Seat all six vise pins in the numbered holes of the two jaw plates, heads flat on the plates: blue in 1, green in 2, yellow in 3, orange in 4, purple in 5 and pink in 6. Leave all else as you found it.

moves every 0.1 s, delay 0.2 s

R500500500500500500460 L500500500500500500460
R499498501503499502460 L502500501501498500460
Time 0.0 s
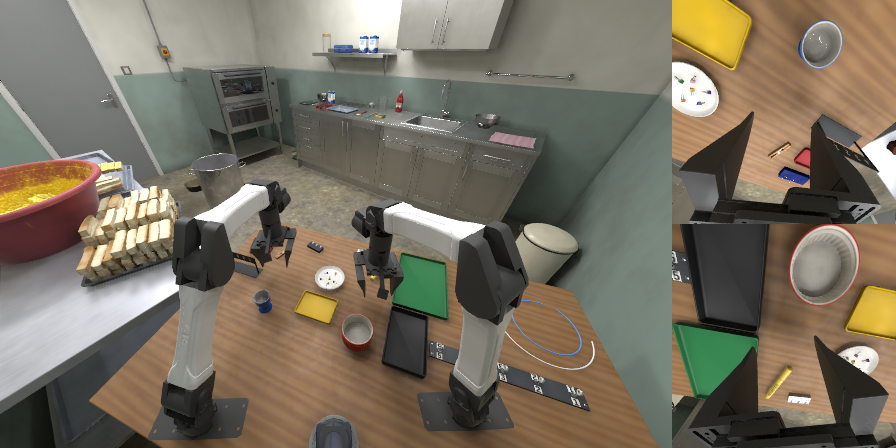C538 R531638348501600498400501497075 L453638374500600498400500497075

R498496503508498504460 L505500502502494500460
R496493507517495509472 L511501505504487500470
R492490512527491514500 L519503507506479501500
R488487517536487517500 L528504509507472500500
R485485521542485518500 L533505511509467499500
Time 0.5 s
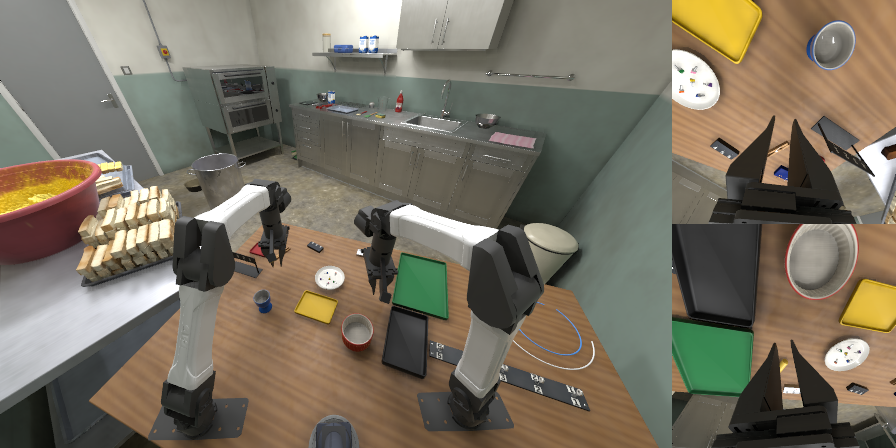C538 R530637351490598516401491491018 L456639376500600502402500482023

R483485523544486517500 L536505512510464498500
R483485523543487515500 L535505512510463498500
R485486521539489513500 L535506511509464497500
R487487519534491510500 L534508510509464495500
R490490514526494507500 L535510509509464494500
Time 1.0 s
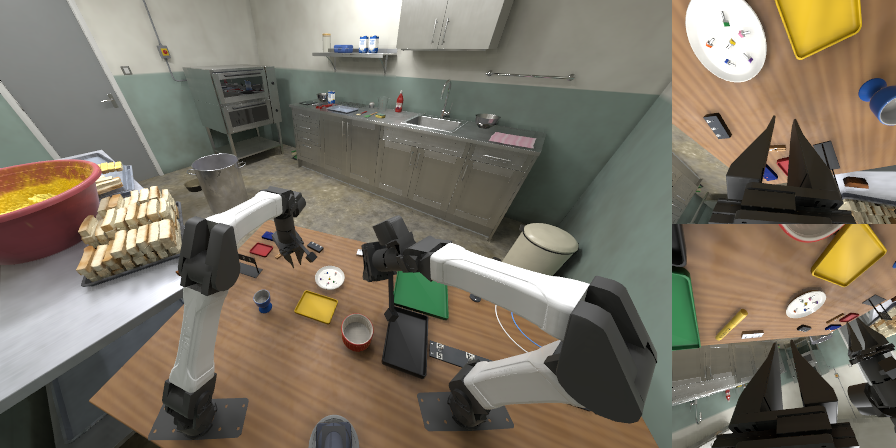C538 R523630360461567563409482463018 L471643381498599512423506436023

R493492509517497504500 L535511508508465494500
R497495505510498502500 L535512509507468494500
L530514509506472494500
L522517508504479496500
R500498499502500500500 L514521503501487499500
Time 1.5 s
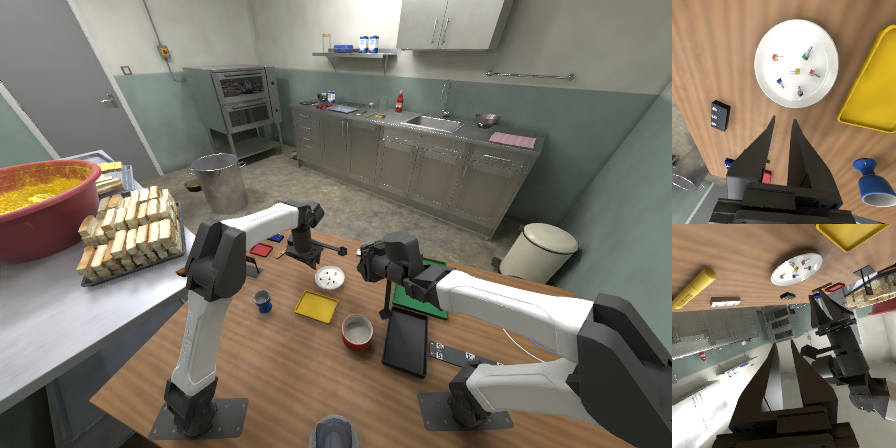C538 R519627366451541577413487452018 L487649385498597522469520407023

L507520500498494501500
R500499499
hold
hold
hold
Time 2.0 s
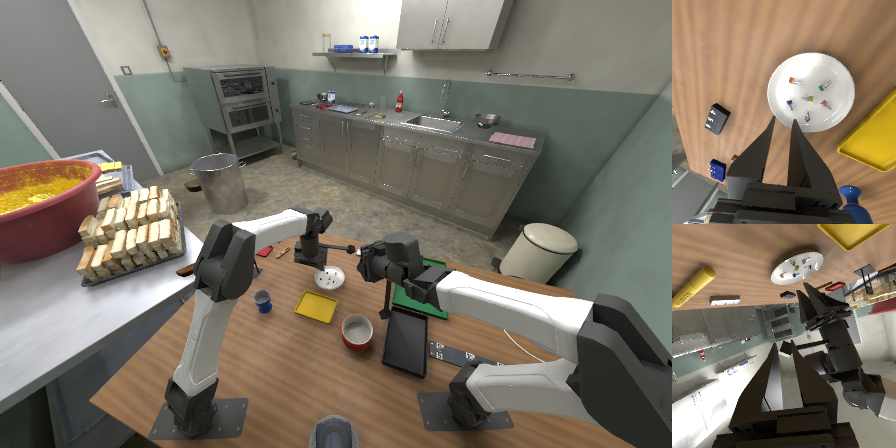C538 R519627366451541577413488452018 L492653387497597524485523404023

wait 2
L500512498499499501500
L500518497499498500500
L499523496
L499523496498498499500
L500519496
L501516496
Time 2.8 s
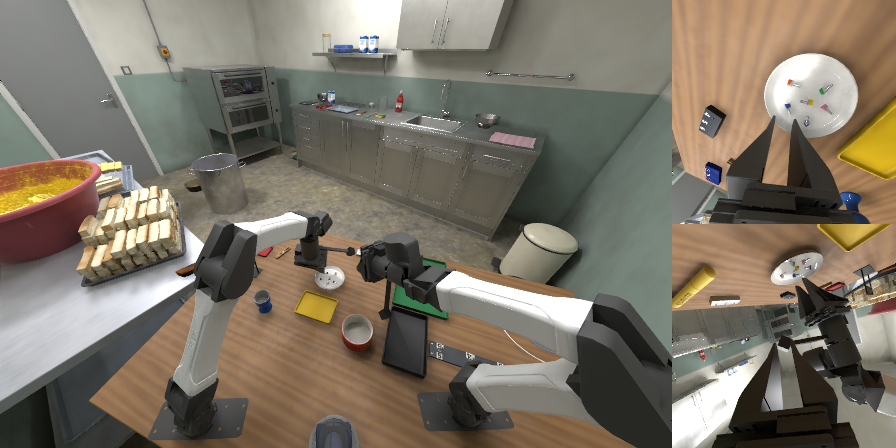C538 R519627366451541577413488452018 L491657387497597524487523404023

L499513497499499500500
hold
hold
hold
hold
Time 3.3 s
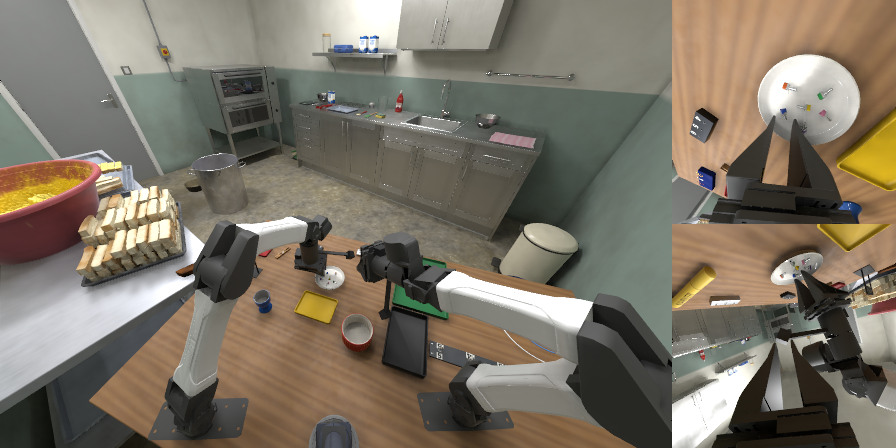C538 R519627366451541577413488452018 L491659386498597524488524404023

L500497500501500499500
L501486503503500497500
L502485505502499493500
L501488508500498491500
L498497507499498493500
L498505504498498497500
L499511501498499500500
L498515499497500501500
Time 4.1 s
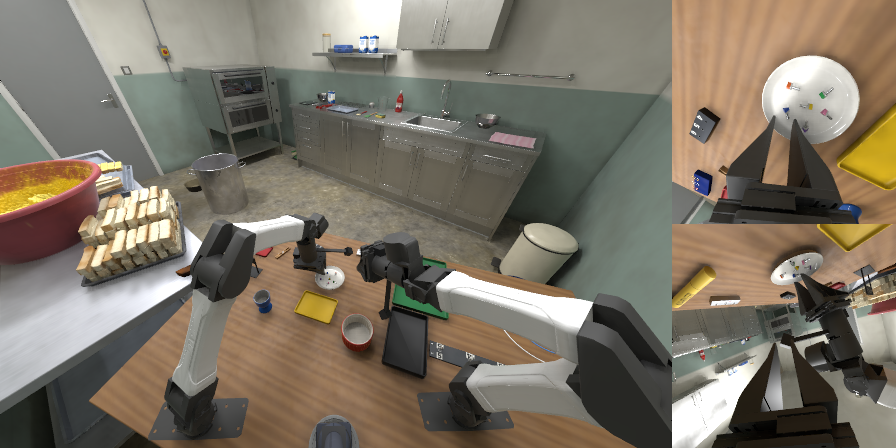C538 R519627366451541577413488452018 L491658388505597522492522403023

L498514499
L499514499497500501500
hold
hold
hold
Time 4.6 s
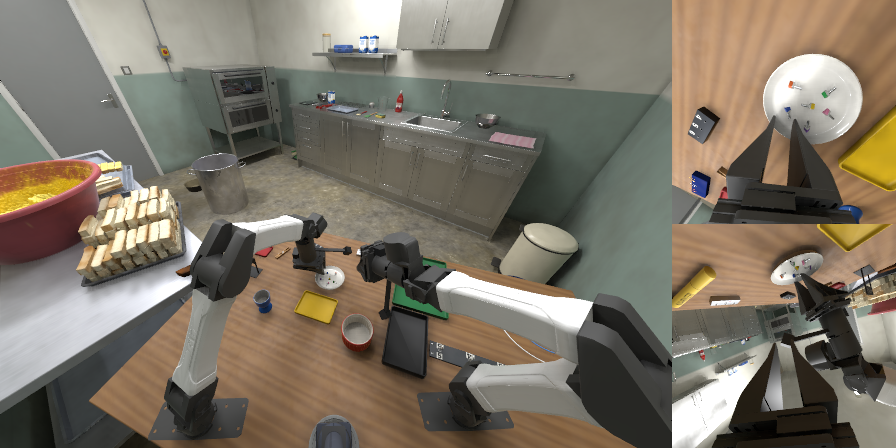C538 R519627366451541577413488452018 L491659388505598521492522403023

L498504500499500500500
L498494501501499499500
L497487501503499499500
L497482501504499498500
L498482502
hold
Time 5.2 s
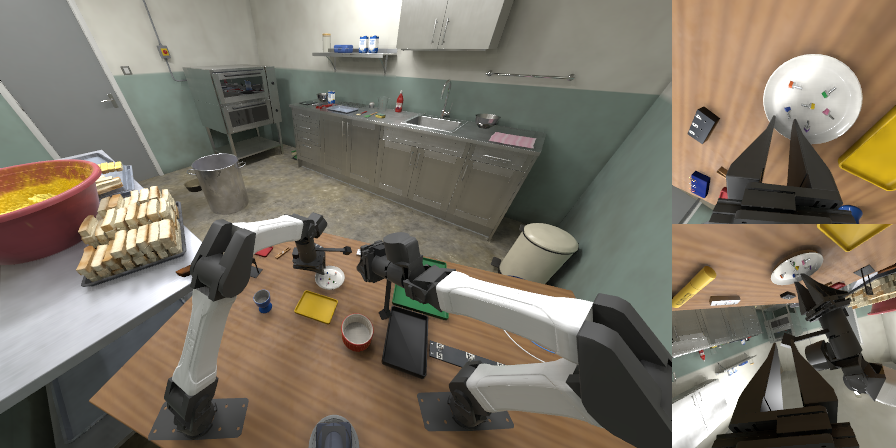C538 R519627366451541577413488452018 L491658388505598522492522403023

L499489503
hold
hold
hold
hold
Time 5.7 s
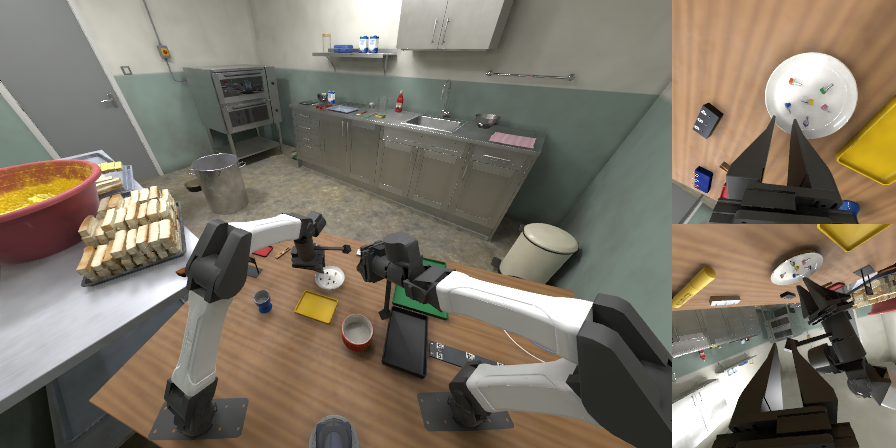C538 R519627366451541577413488452018 L490656387506597523492524403023

L501498501502501501496
L503505499502503503500
L502511499502503505500
L504516496501504506500
L504520494499504506500
L503521493498504506500
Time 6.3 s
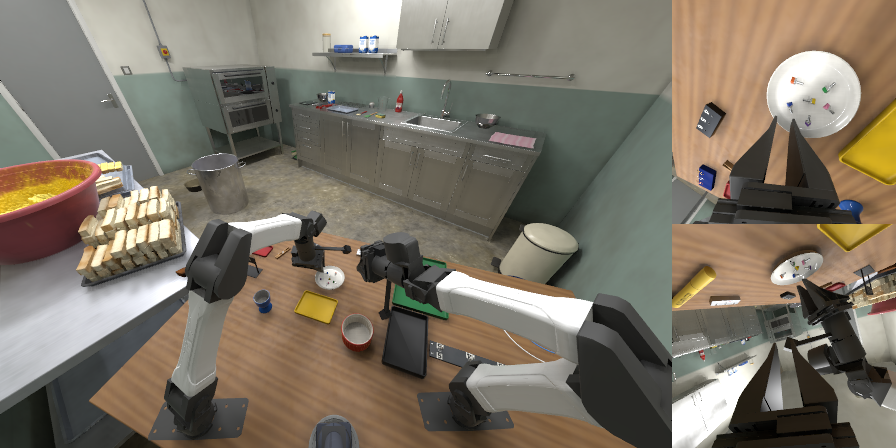C538 R519627366451541577413488452018 L491656388504597525490525404019

hold
L500510497
hold
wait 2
L500511497499501502489
L500512497
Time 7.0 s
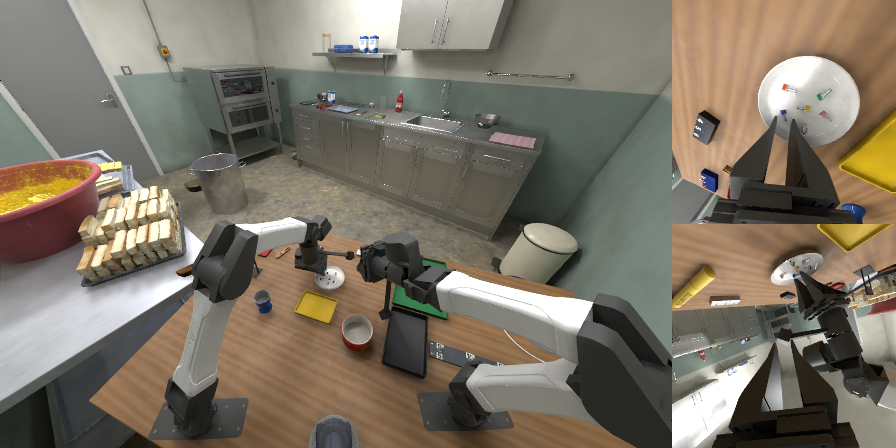C538 R519627366451541577413488452018 L492659386500597525485525404019

hold
L500510497498501502500
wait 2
L499502499500500501494
L499495501501500499500
L500494501501500499500
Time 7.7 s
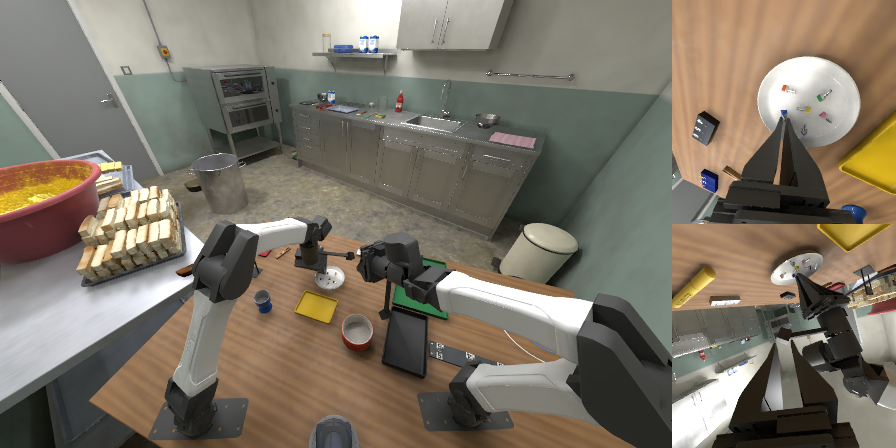C538 R519627366451541577413488452018 L492660386500597525485525404005

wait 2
L500487501502500498500
L501478502503501496500
L504467502502505491500
R500498500 L506460502498509485500
R497496505 L509457505494515478500
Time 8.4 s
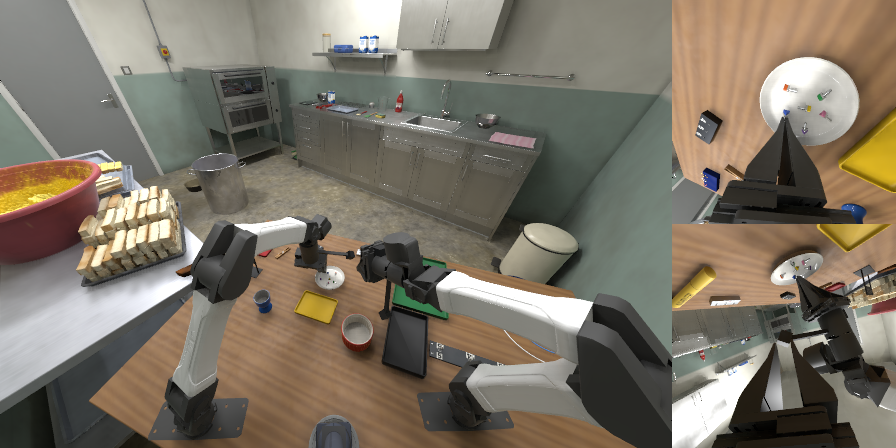C538 R519627366451541577413488452018 L492657387501596527486527405002

R493495512501499499500 L513456508491520472500
R484492526501498498500 L517463510490524466500
R477489538502497497500 L518475510489526464500
R474491545502497497500 L515486507490524465500
R475496544502497497500 L512491505493520468500
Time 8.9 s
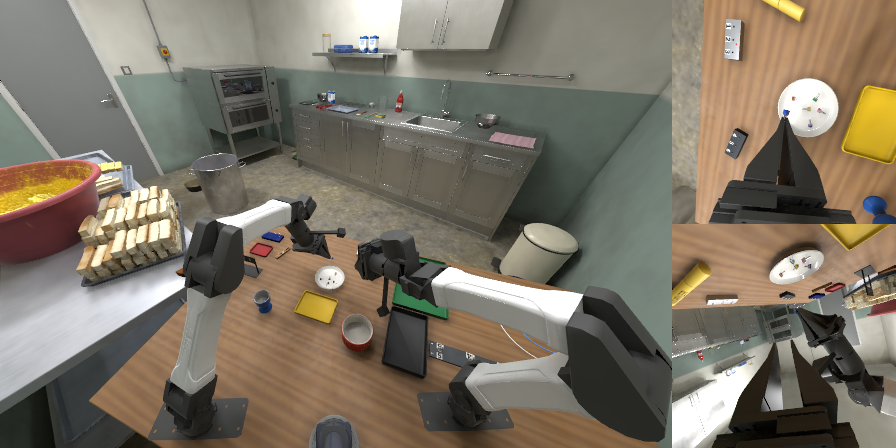C538 R517627369451542576414489451018 L497640389541590512471526408002

R480501535501498497500 L508494504495514475500
R487504523500498498500 L505496504497509482500
R493503513500499499500
L500501502499502496500
hold
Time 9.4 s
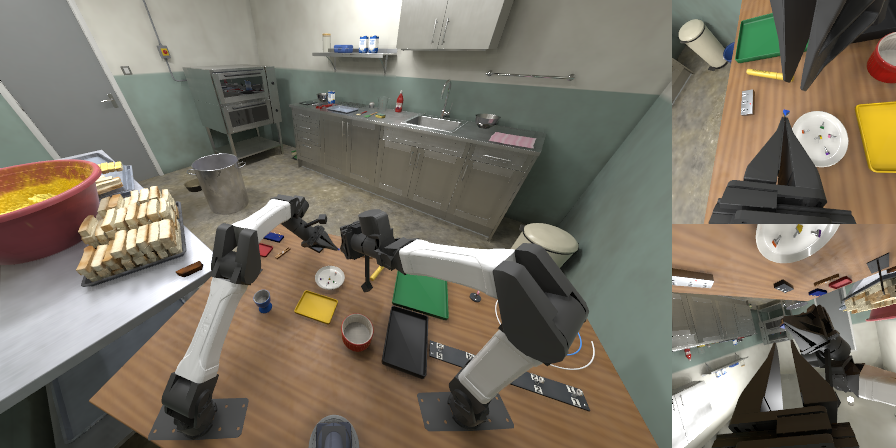C538 R507626385450543575415493447018 L503634391577563487458534416002

hold
hold
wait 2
R497503507
R496506510502500499500
R495508512503500499500
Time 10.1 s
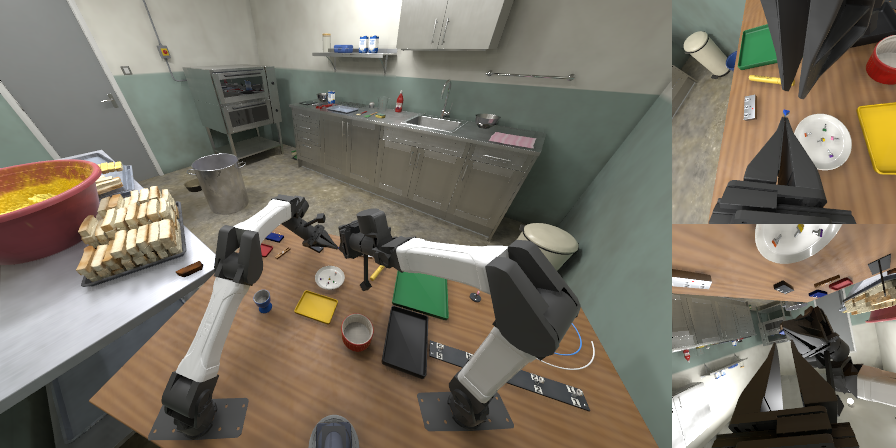C538 R506626386450543575415493447018 L504634391578561486457536417002

R495506512504500500500
R496504511504500500500
R497504509
R499505506502501500500
hold
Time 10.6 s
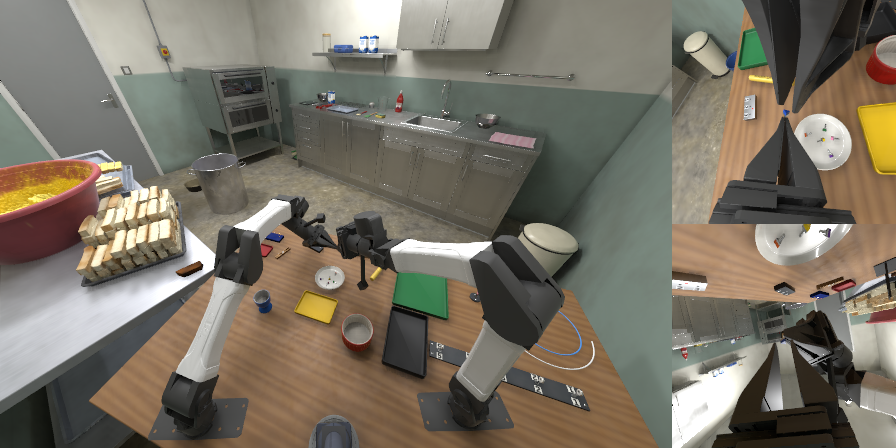C538 R504629389450541576416495447018 L504634391578561486457536417002

hold
hold
hold
R501505501500500499482
hold
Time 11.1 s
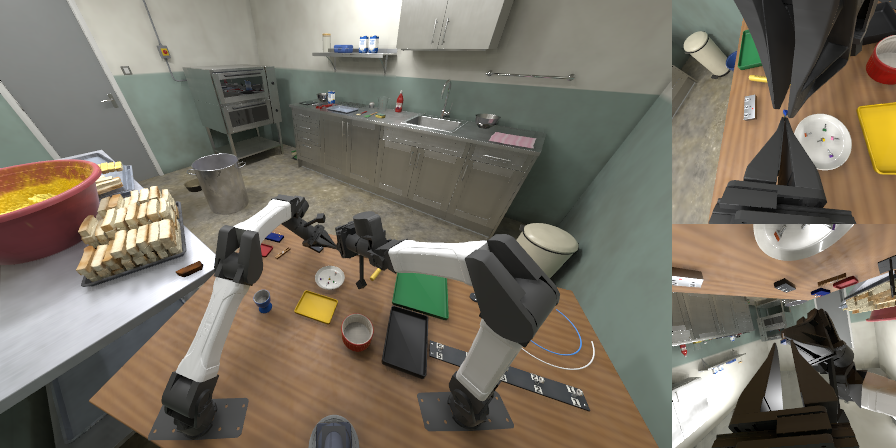C538 R504629391450540577415496447018 L504634391578561486457536417002

hold
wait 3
L499503501499500499510
hold
hold
hold
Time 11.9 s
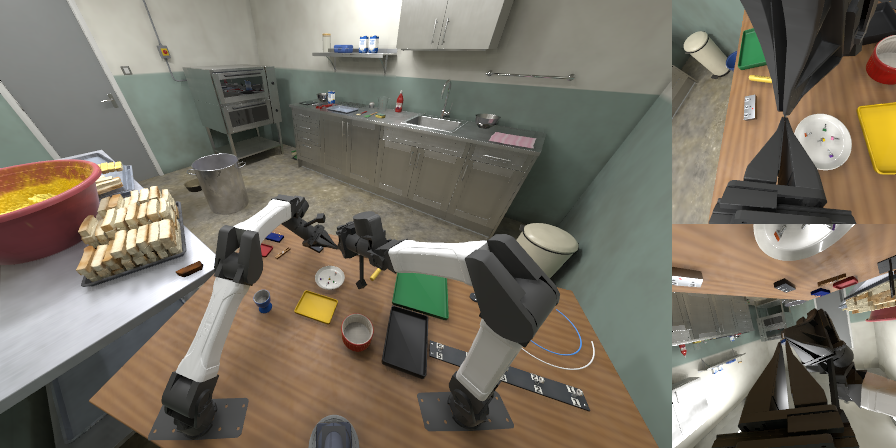C538 R504629391449539577416496447006 L504633391578560486457536417011

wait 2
L493496502502500499500
L487490503508501500500
L483487502518507501500
R502505501 L483486500530514503500
R505503503498501498500 L486486499540523504500
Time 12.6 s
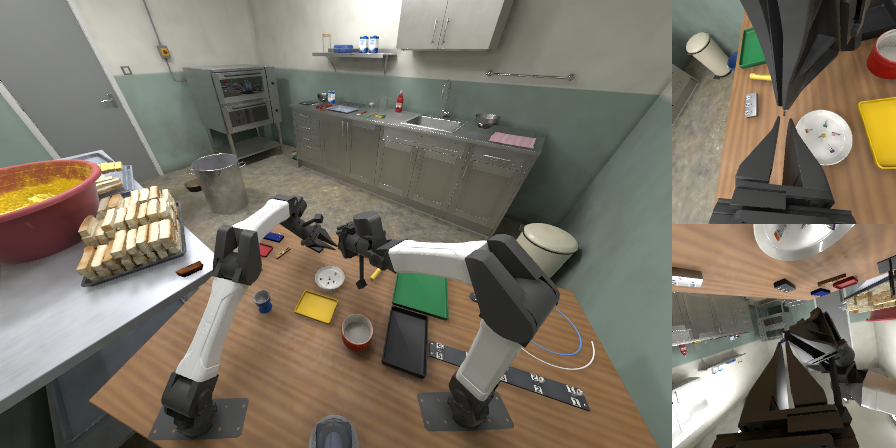C538 R504629391450540577416496447006 L500633392578562488454542422012

R509503506496502497500 L490486498547529505500
R519507512491504493500 L493486497550534506500
R527511520486506490500 L499489493548537508500
R536516526481507488500 L503492490545540509500
R541520529478508487500 L505494488542541510500
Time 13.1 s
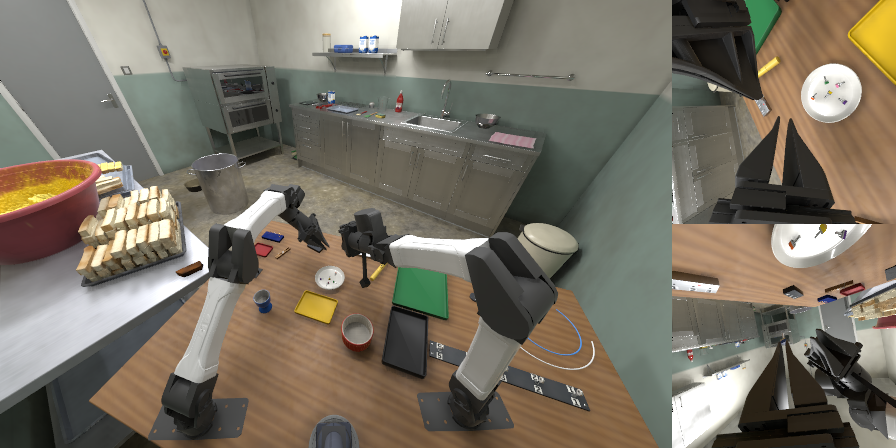C538 R509632393455548575414497450006 L496632391570572499429568482012

R544525529475509487500 L505495487540543511500
R544530527474508488500 L505495486538545512500
R540532523476507490500 L505496485535546512500
R535532518479506493500 L505499484533547513500
R524528512485504495500 L505501484530548514500
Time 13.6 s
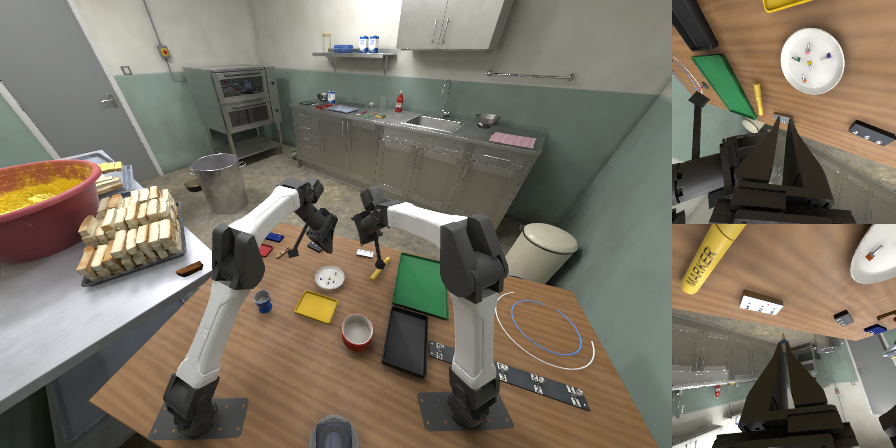C538 R527641406476579556407498463006 L498633385557582504440539569012

R514523506490502497500 L506501485528550514500
R508515503494501498500 L507501485526552515500
L506500483523551515500
L504499483519547514500
L503498485515541512500
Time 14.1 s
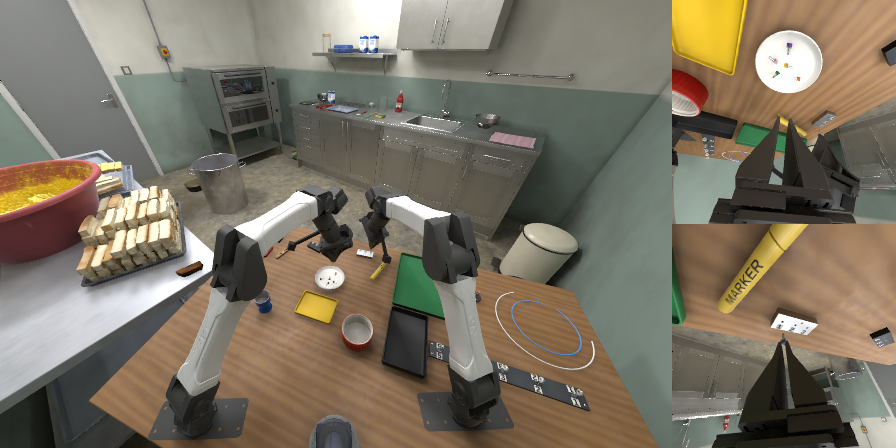C538 R536650410484589543405498468006 L501636379540592503510492599012

L502497488511531509500
L501497491507521506500
L500496494504511503500
hold
hold
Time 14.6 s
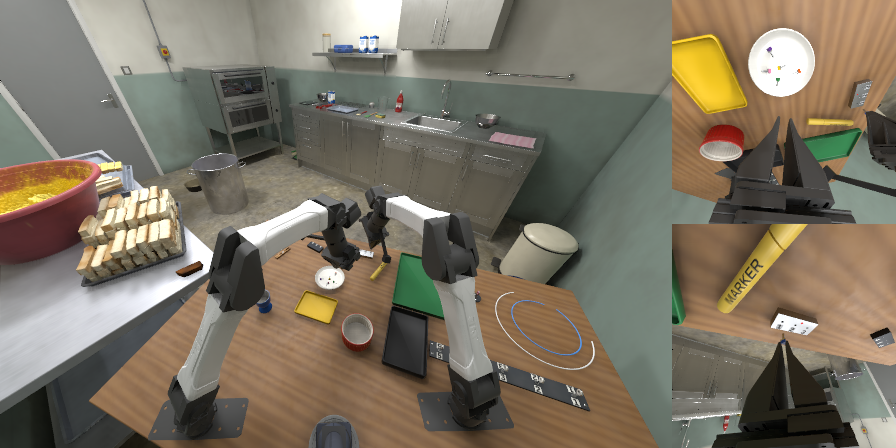C538 R536650410484589543405498468006 L503637374527596503560481578012

hold
R500509499498500500500
R499513499497501500500
R500515498496502500500
R500515499
R499511499
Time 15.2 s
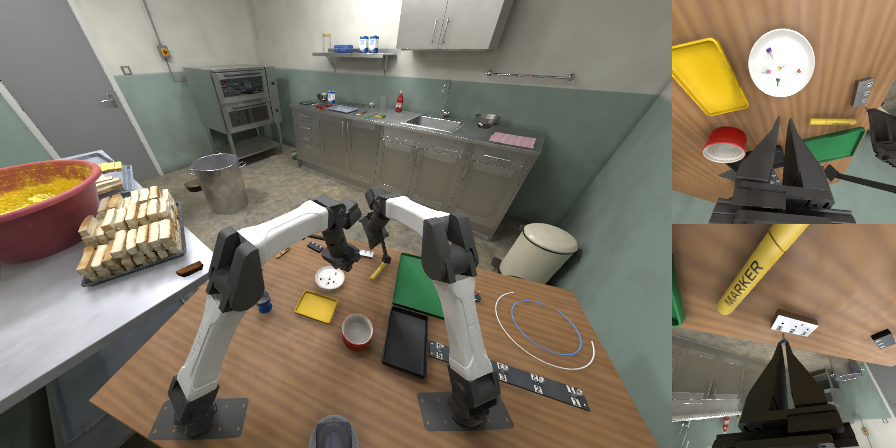C538 R535652410484590542405498469006 L503638374526596503561481577012

hold
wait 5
R500511498498500500500
R500514497497500499500
R500518496496500499500
R501519496496500499500
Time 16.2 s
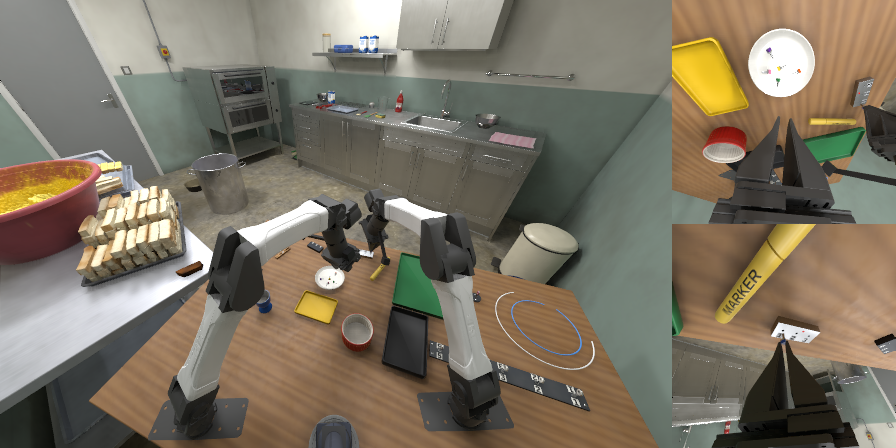C538 R535654410485590540405498470006 L503638374526596503561481577012

R500516497
R501516498
R500516499
hold
R499516500
R500515500497500499500
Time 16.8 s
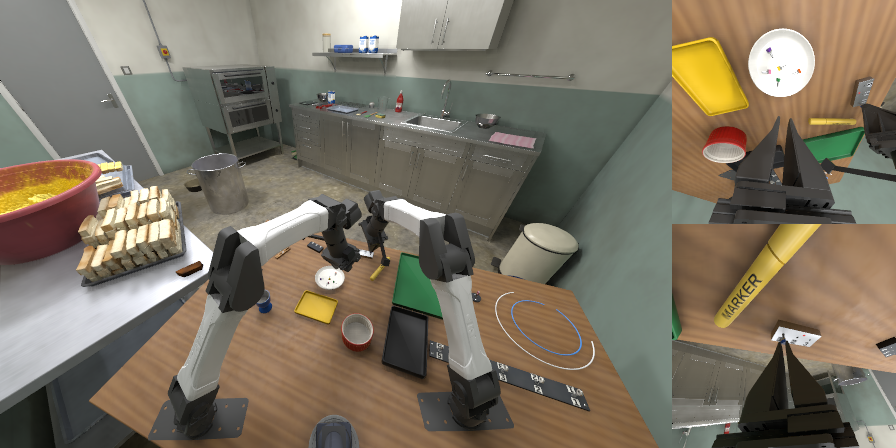C538 R536656410485591539405498470006 L503638374526596503561481577012

hold
hold
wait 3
R500502501500500500510
R500496501501500501500
R499495501
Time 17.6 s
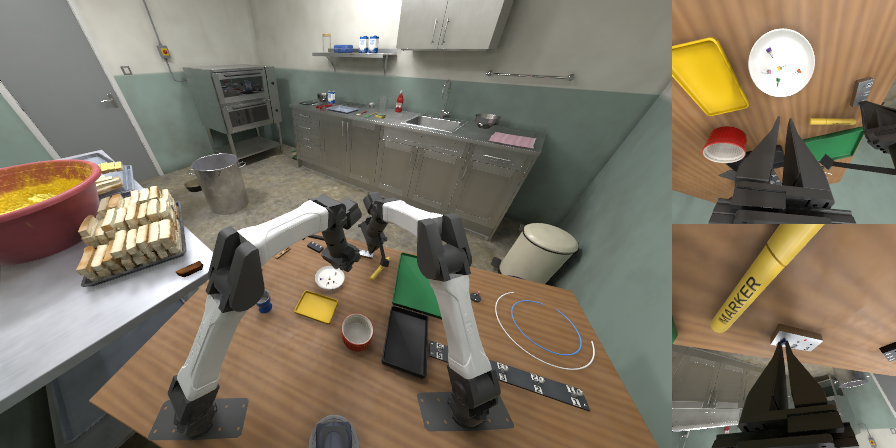C538 R535657410486591538405498470012 L503638374526596503561481577012

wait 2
R500488500503500501500 L499502499500500501500
R499481498505499502500 L499510500498500502500
R501470493508499503500 L500523500495499505500
R502460489512498505503 L501536500492499507500
R501454484517497507500 L501544502491499508500
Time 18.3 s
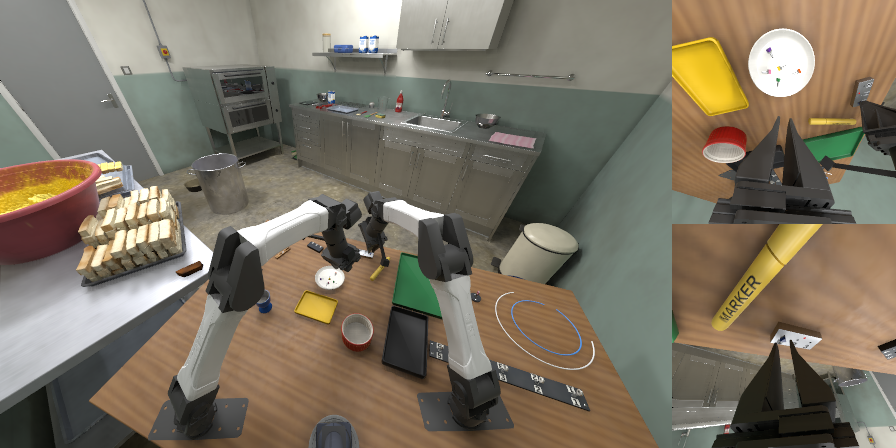C538 R535656410485591540405498469016 L503638374526597503561482577012

R498453478521495509500 L501543500492500508500
R500458474523495510500 L500533501494499506500
R500463470525494510500 L499521501496499504500
R500471469524493509500 L500511501
R499476470522493508500
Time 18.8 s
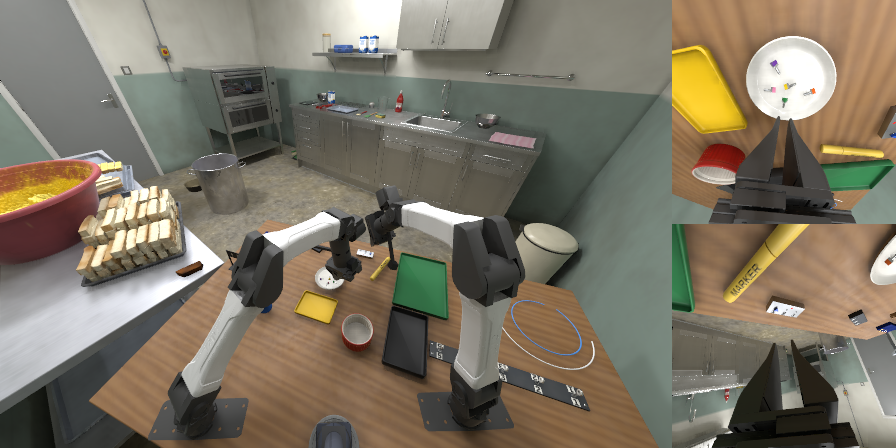C538 R536636401472572563407496464019 L503655374516598491562497579012

R499483477517495506500
R499487484512496504500 L500505500
R498492491507497502500
hold
hold
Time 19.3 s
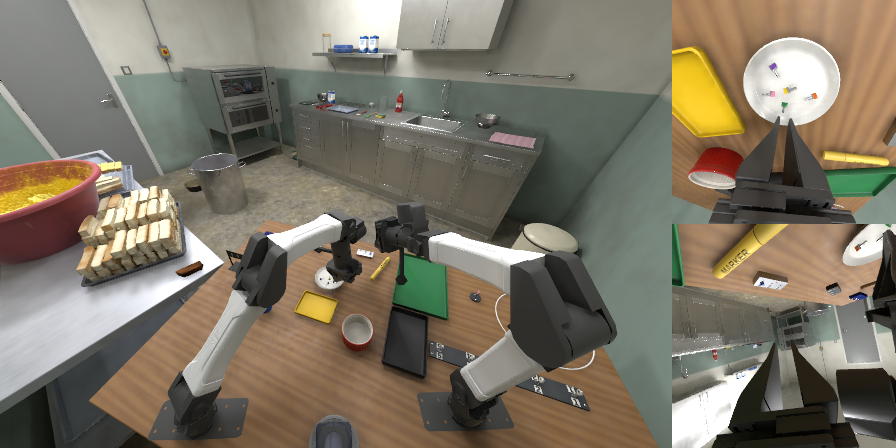C538 R536627391461550578410497457019 L503656374515598491562498579012

hold
L499511499498501502500
L498517498497502503500
L497519498497502503500
L497516498497502502500
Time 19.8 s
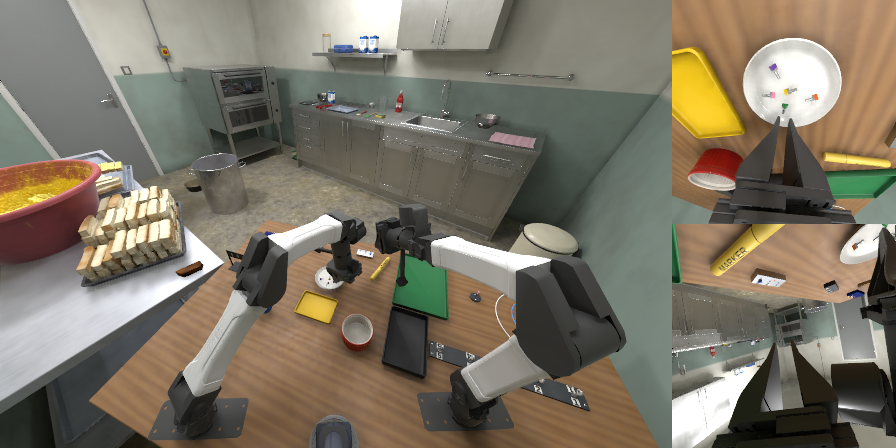C538 R536627390460548578410498456019 L503657374514598489562499578012

hold
hold
hold
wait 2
L500502500500500500488
L502496501501500499500
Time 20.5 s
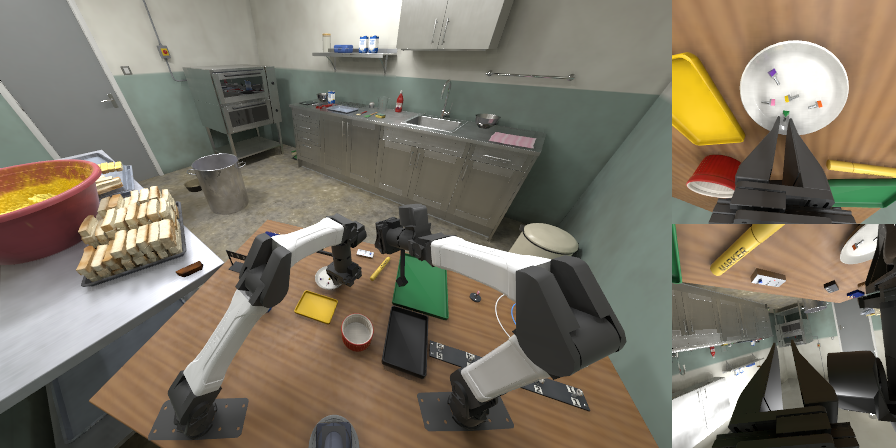C538 R536627390460548578410498456019 L503660374513598488564501577012

L500495501
hold
L502495501
hold
hold
hold
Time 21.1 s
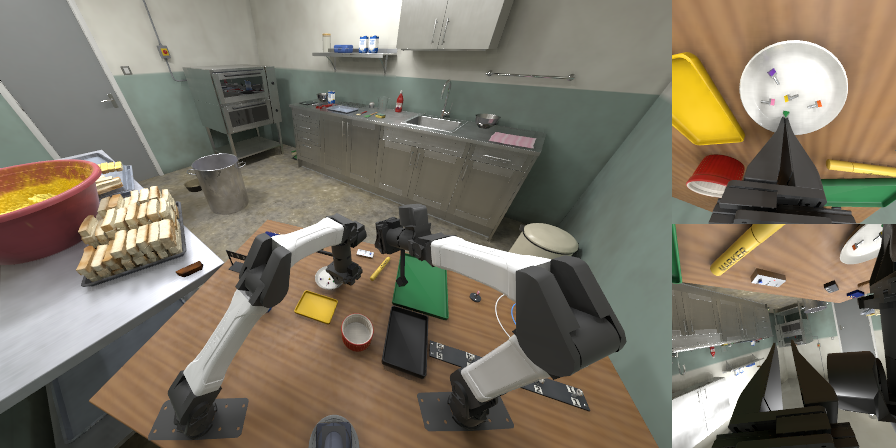C538 R536627390460548578410498456019 L503659374513598488564501577001

L502487502502498498500
L502478503503493496500
L502470505501482492500
L504464507499470489500
L504463512495458486500
L504464515492450485500
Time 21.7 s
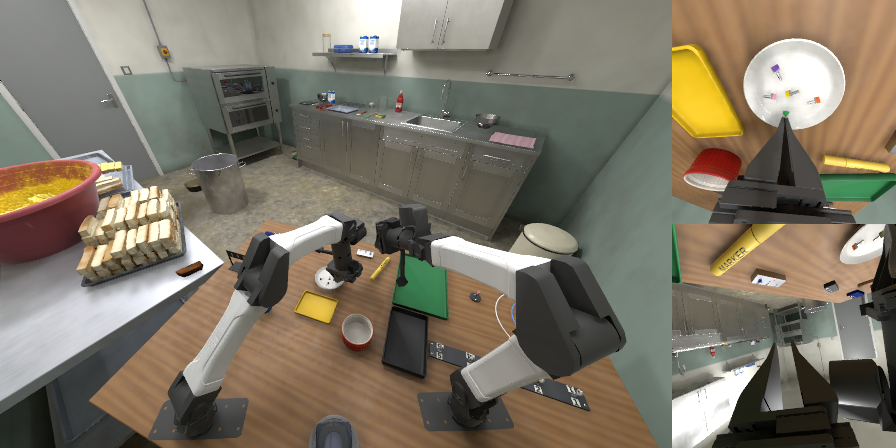C538 R536627390460548578410498456019 L503656374516598490556499583001

R494498498 L502468516487446485500
R488498498501497500500 L502473516483445485500
R476498497501494499500 L502480516478446486500
R464497498501491498500 L501488515474448487500
R452496499501489498500 L500495514469449489500
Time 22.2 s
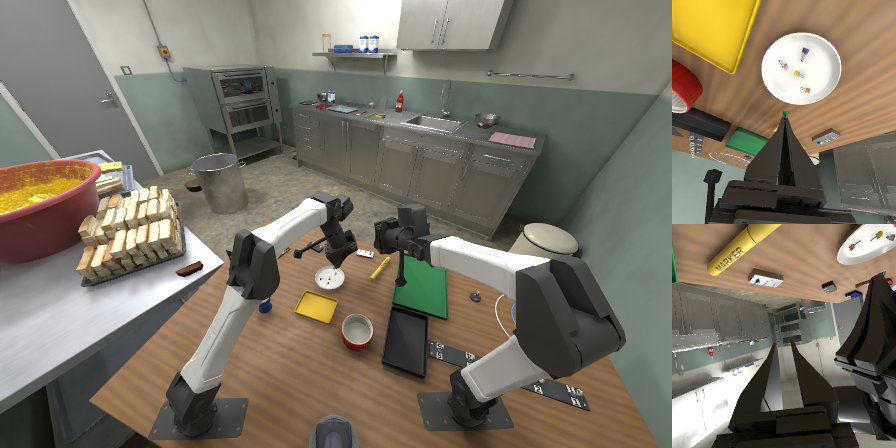C538 R533627389459548577411498454019 L504641380544590499473515595001

R446497500501488498500 L499498512466450490500
R448500500500489497500 L500497512463452490500
R455504500499491496500 L499494512462454490500
R468507502499494497500 L500494512460456492500
R479508503499496497500 L501495512457457493500
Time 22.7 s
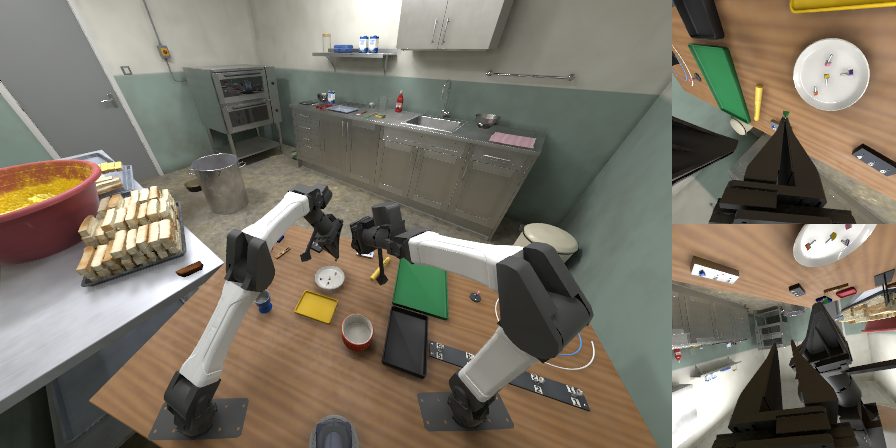C538 R514626388448548571420500441019 L504638385559581499426555538001

R489507503 L501498511454459494500
L499499510453461495500
L498501508455465496500
L498503506460471497500
L499497504471479498500
